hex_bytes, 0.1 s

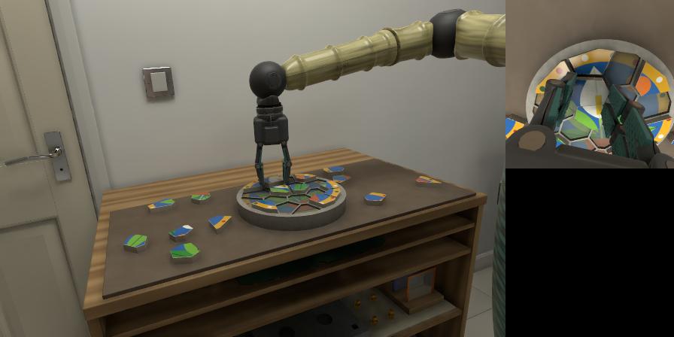R 33 269 785, 0 100 0, 100 0 -1, 48. Base. Camera 343, -2 30 95, 100 7 0

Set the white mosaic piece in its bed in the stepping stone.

7FF7FF80F800800800A29800800800
